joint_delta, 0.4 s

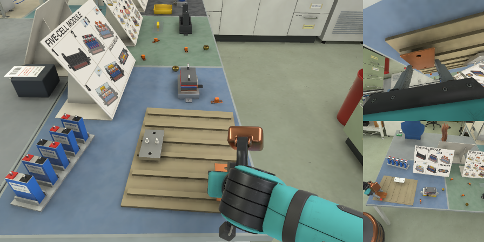R joints 49 -24 132 -45 51 76, 252 -408 47, -14 -68 -72, 98 -20 0, 58. Base. Camera 424 -61 541, -12 -75 -65, -99 14 2

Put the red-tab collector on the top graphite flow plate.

R574562418532457408488
